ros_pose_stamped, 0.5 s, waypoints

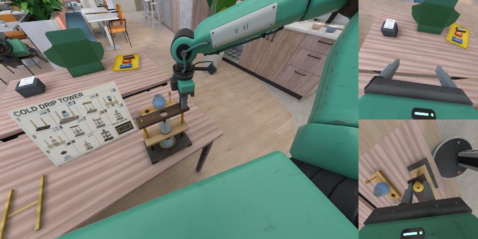R 468 -159 1030, 0 0 -100, -99 11 0, 27. L 836 417 1123, 72 12 -68, 16 -99 0, 101. Base. Camera 128 -24 1362, 61 -21 -77, -33 -94 0
right_pose: {position: {x: 0.4679, y: -0.1585, z: 1.0299}, orientation: {x: 0.669, y: -0.744, z: 0.001, w: 0.000}}
right_gripper: {position: 0.0268}
left_pose: {position: {x: 0.8359, y: 0.4174, z: 1.1231}, orientation: {x: -0.915, y: -0.074, z: -0.395, w: 0.035}}
left_gripper: {position: 0.1007}
base: {forward: 0.0000, left: 0.0000, turn_left: 0.000}

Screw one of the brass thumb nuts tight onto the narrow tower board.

right_pose: {position: {x: 0.4678, y: -0.1583, z: 1.0292}, orientation: {x: 0.792, y: -0.610, z: 0.000, w: 0.001}}
right_gripper: {position: 0.0368}
left_pose: {position: {x: 0.8362, y: 0.4172, z: 1.1230}, orientation: {x: -0.915, y: -0.074, z: -0.395, w: 0.035}}
